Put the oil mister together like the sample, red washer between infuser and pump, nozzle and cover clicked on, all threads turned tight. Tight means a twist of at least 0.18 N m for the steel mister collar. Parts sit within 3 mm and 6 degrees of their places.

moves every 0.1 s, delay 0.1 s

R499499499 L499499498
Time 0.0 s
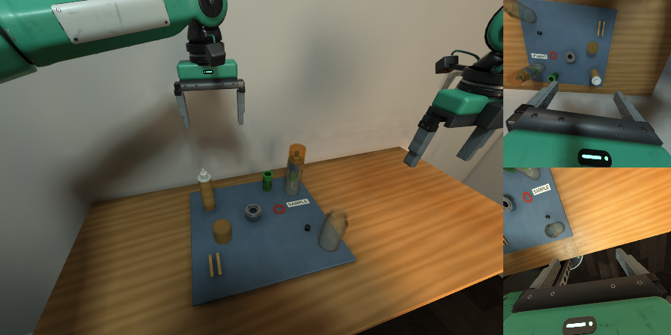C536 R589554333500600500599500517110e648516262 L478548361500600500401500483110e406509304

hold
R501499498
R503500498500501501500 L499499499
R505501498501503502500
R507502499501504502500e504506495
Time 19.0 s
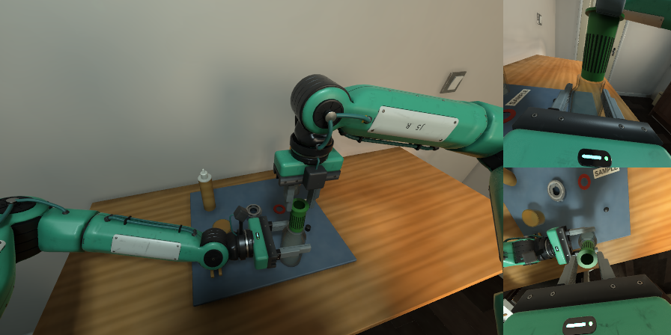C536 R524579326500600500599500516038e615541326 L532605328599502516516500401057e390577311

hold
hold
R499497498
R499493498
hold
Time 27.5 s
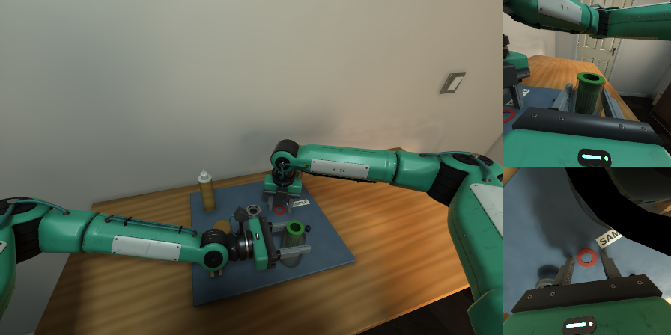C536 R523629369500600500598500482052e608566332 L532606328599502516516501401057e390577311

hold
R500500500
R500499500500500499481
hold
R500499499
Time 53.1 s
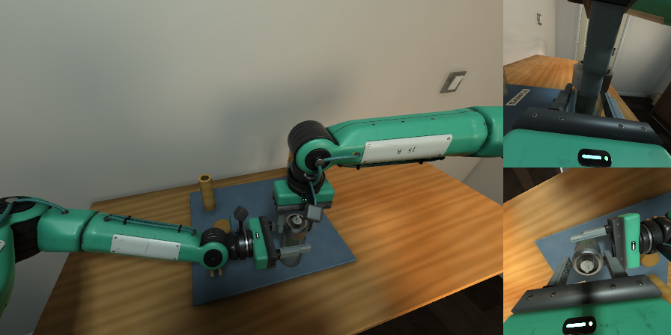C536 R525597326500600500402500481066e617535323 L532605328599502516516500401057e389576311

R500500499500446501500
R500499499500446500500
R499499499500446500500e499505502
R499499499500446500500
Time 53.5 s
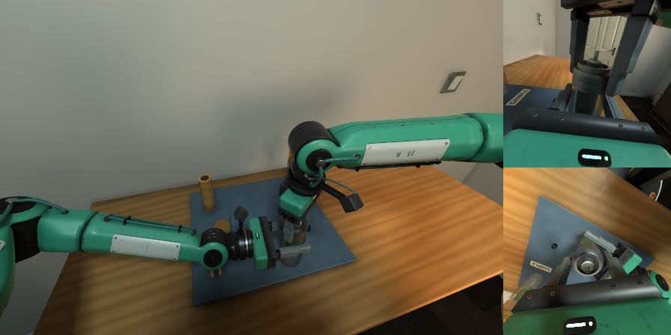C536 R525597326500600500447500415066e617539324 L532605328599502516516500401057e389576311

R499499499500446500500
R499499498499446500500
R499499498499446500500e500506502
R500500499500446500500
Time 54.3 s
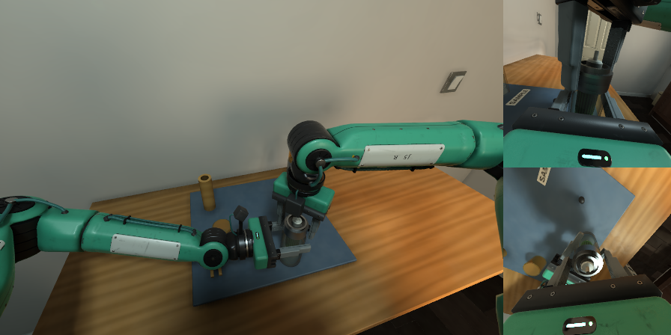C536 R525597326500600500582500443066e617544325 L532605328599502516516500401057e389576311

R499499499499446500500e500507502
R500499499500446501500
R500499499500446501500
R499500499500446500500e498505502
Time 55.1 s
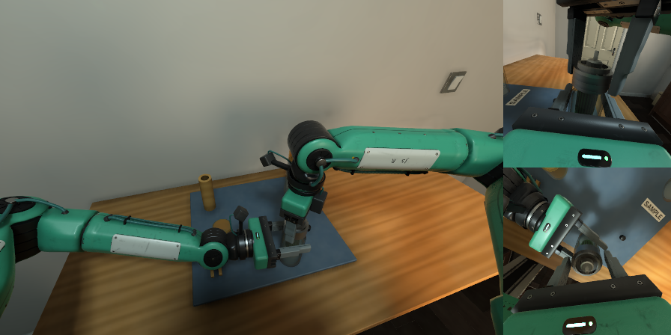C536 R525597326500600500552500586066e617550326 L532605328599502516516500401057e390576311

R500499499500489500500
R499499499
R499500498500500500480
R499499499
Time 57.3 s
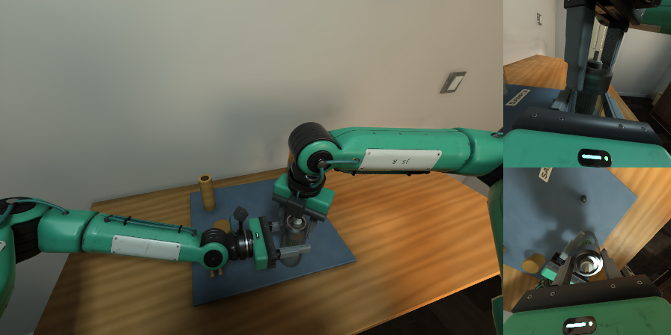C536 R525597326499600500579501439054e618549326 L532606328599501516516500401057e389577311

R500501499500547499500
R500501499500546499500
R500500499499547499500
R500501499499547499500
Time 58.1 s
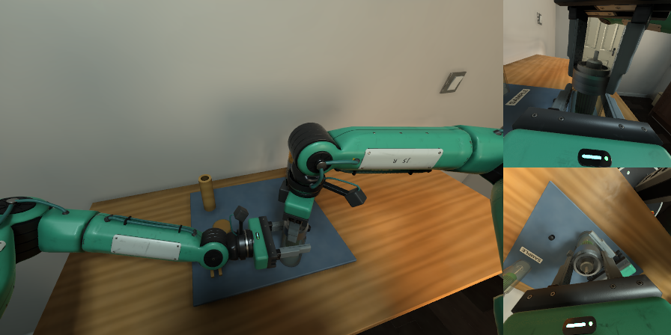C536 R525598326499600501452500412054e618547325 L532606328599502516516500401057e390577311

R499500499500546499500
R499501499500547500500
R499501499500547500500
R500501499500547500500
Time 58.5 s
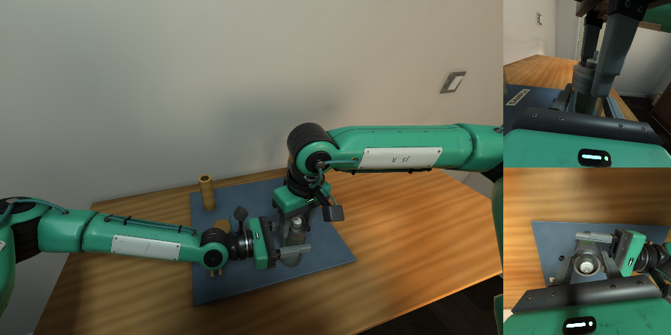C536 R525598326500600500407500464054e617546325 L532606328599502516516500401057e390577311

R499501499500547500500
R499500499500547500500
R499500499500547500500
R500501499500547500500
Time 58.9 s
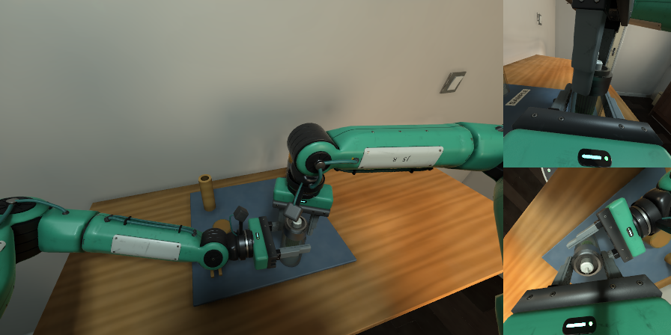C536 R525598326500600500406500533054e617545325 L532606328599502516516500401057e390577311

R499501499500546500500
R499501499500546500500
R500500499500540500500
R500500499500522499500
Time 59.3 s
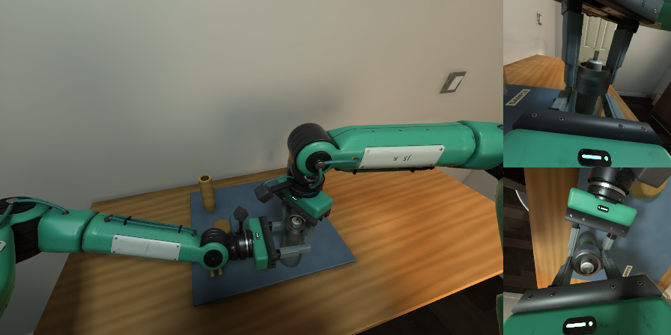C536 R525598326500600500449500586054e617544325 L532606328599502516516500401057e389577311

hold
hold
R500499499500500500512
R500499499500496500500
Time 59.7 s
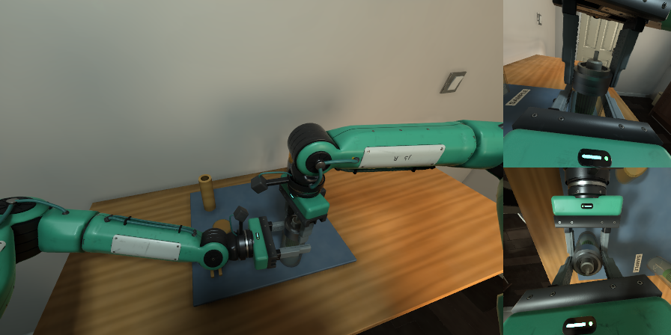C536 R525598326500600500467500594054e618543325 L532606328599502516516500401057e390577311

R500499499500477500500
R499498499500456500500
R499499499500447500500
R499499499500446500500e498505502
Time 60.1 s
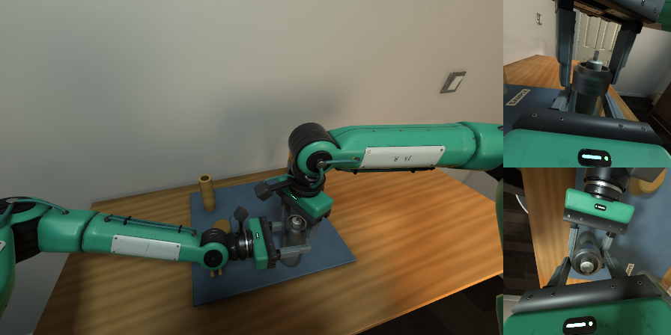C536 R525598326500600500437500578066e618545325 L532606328599502516516500401057e389577311

R500499499500446500500
R500499498500446500500
R499500498500446500500e499505502
R499499499500446500500
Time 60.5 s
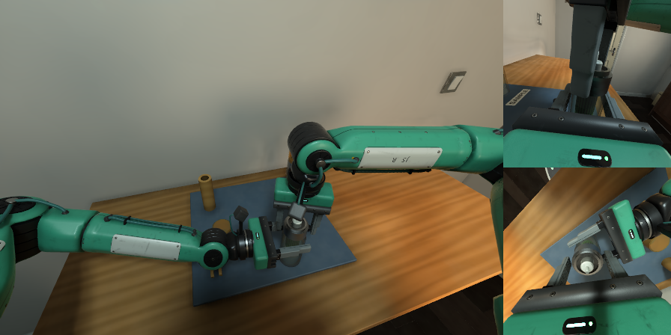C536 R525598326500600500400500508066e617547325 L532605328599502516516500401057e390576311

R499499499500446500500
R499500499500446501500
R499499499500446501500e499506501
R500499498500446500500
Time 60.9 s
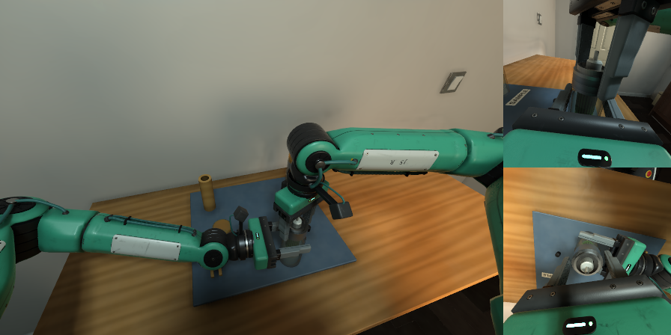C536 R525598326500600500426500433066e617550326 L532606328599502516516500401057e390577311

R499499498500446500500
R499500499500445500500e499505501
R500499499500446500500
R500499499499449500500
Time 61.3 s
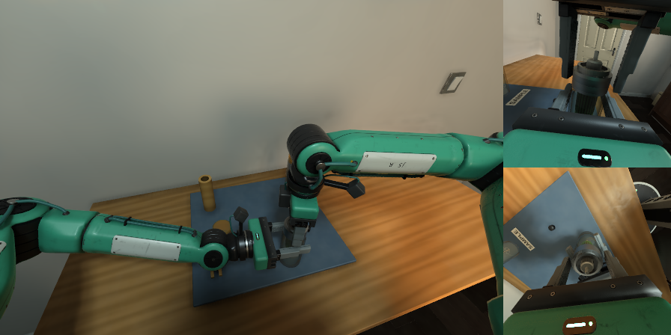C536 R525598326500600500498500400066e617552326 L532606328599502516516500401057e390577311

R499499499499468500500
R499499499500489500500
hold
R499499498500500500480
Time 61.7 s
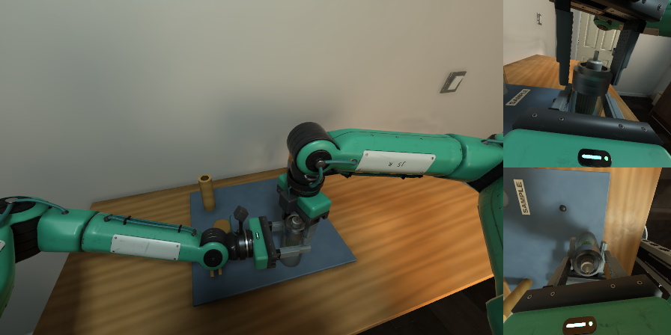C536 R525598326500600500546500411066e617553327 L532605328599502516516500401057e389577311

hold
hold
hold
hold
hold
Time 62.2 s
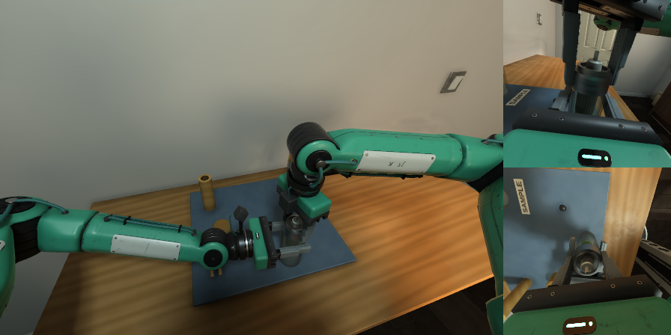C536 R525598326500600500546500411054e617553327 L532605328599502516516500401057e389577311

R500500499501511500500
R500500499501530500500
R500501499501542500500
R500501500501546499500
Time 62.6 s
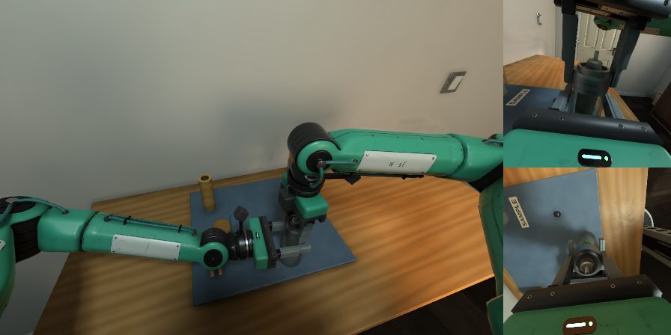C536 R525598326500600500526500404054e617553327 L532605328599502516516501401057e390576311

R500501500501546499500
R500501499501547499500
R500501499501547499500
R500501499501546499500
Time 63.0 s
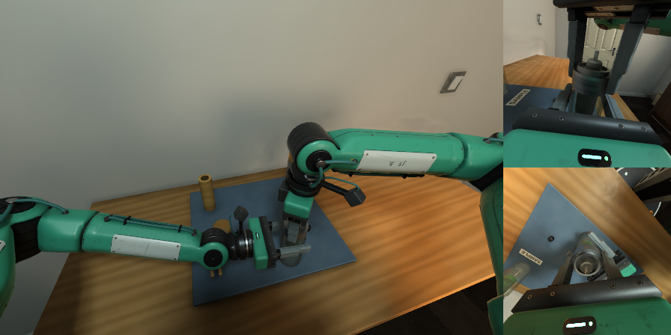C536 R525598326500600499451499413054e617553327 L532605328599502516516500401057e390577311

R500501499501546499500
R500501499501547499500
R500501499501547499500
R500501499501540498500
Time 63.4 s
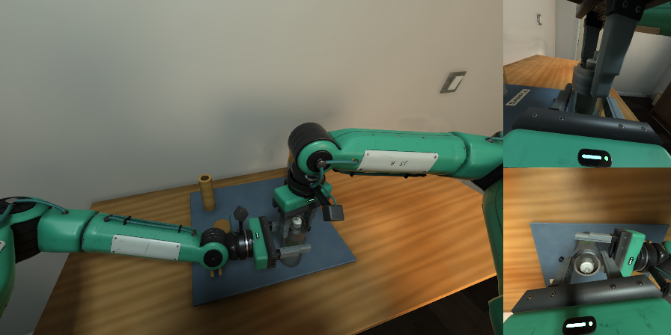C536 R525598326499600499406499465054e617552326 L532605328599502516516500401057e389577311

R500501499501530498500
R500501499500522499500
R500501499500519499500
R500501499500519499500
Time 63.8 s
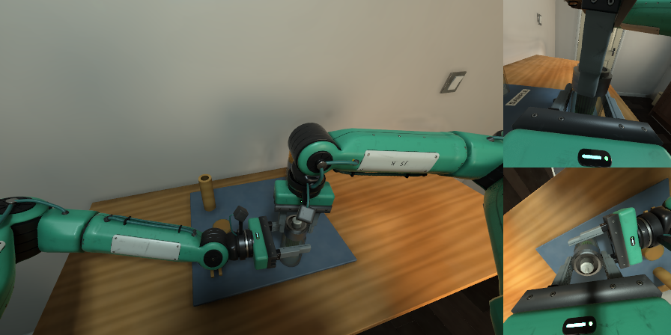C536 R525598326499600500400499508054e617551326 L532605328599502516516500401057e389577311

R500500499500519498500
R500501499500519498500
R500501499500519499500
R500501499500520499500
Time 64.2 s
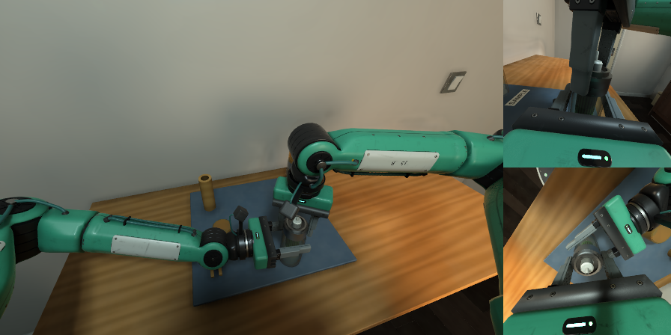C536 R525598326500600500406500535054e617551326 L532605327599502515515500401057e390577310

R499499499500494500500 L500498499500499500500
hold
hold
hold
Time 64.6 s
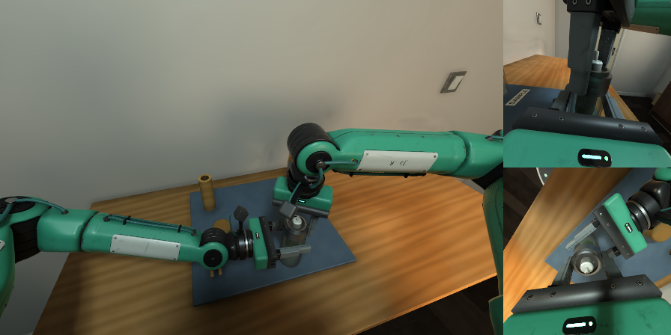C536 R525598326500600500406500533054e617551326 L532605327599502516516500401057e389576310

hold
R499499498500509501500
R499499498500517501500
R499499498500513500500
hold
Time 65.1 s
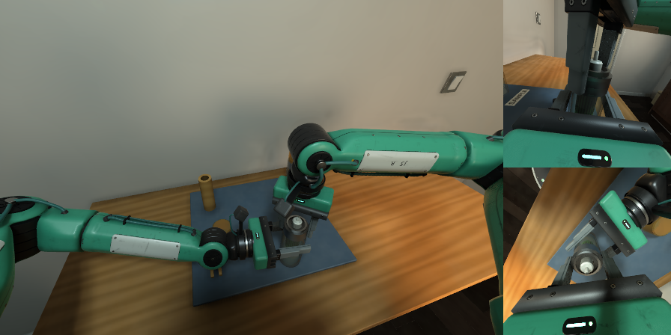C536 R525598326500600500409500541054e617551326 L532605327599502515515501401057e389576310

hold
hold
R499499500501506500500
R499499500501510500500
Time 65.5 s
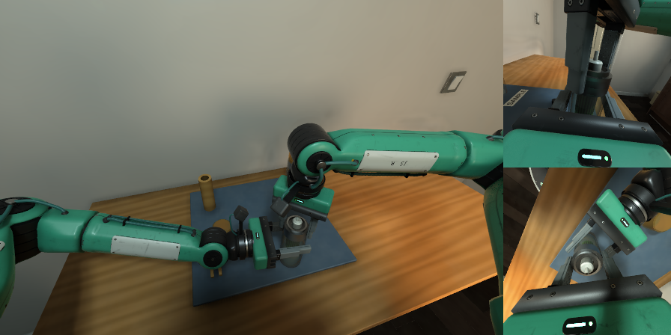C536 R525598326500600500412500547054e617551326 L532605327599502514514500401057e389577310

hold
R498499500500505501500 L499499501
hold
hold
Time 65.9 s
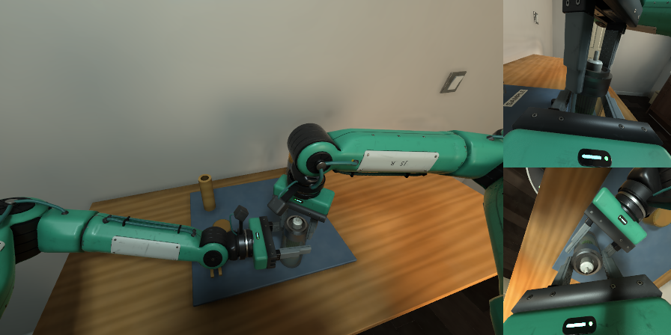C536 R525598326500600500415500552054e617551326 L532605327599502514514500401057e389577310

R499499499501505500500
R499499499501507500500
hold
hold
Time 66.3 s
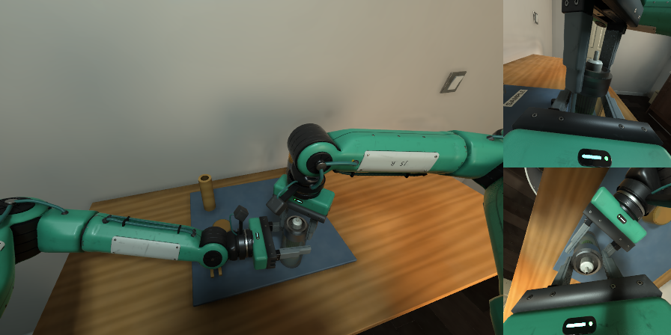C536 R525598326500600500417500555054e617551326 L532605327599502513513500401057e389577310

R498499500500503501512
hold
hold
hold
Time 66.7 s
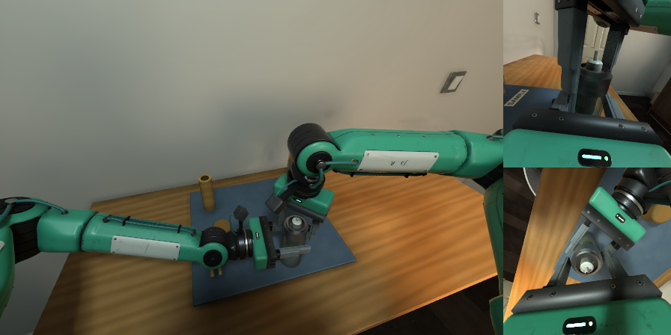C536 R525598326500600500418500557066e617551326 L532605327599502515515500401057e389577310

R500497499
R500488499
R500477499e498487499
R501466501500496500500e499483498
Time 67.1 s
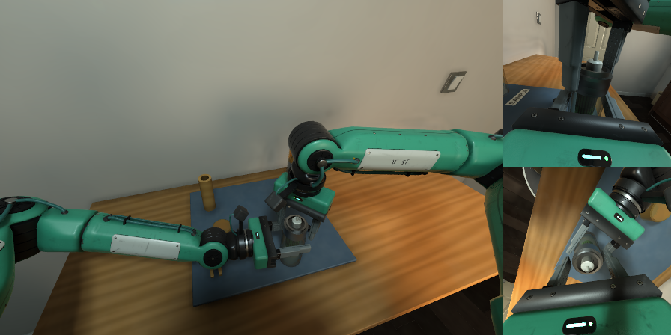C536 R525596326499600500418499558066e617550326 L532605328599502516516500401057e389576310

R504459504500490500500e501482496
R511462513500479500500
R518470523500468500462
R522483527500463500500
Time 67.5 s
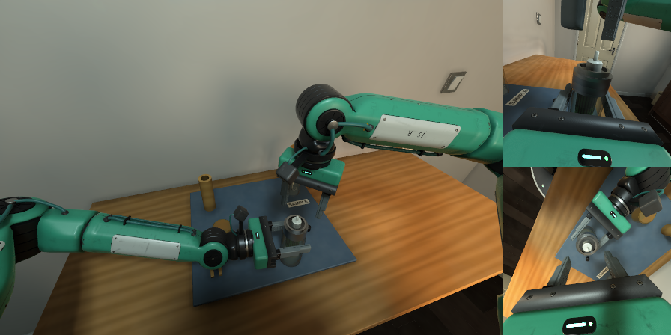C536 R526582328499600500413499548066e619543324 L532605328599502516516500401057e390577311

R522495527501462500500
R519508524501462500500
R515519519500462499500
R511526514500461499500
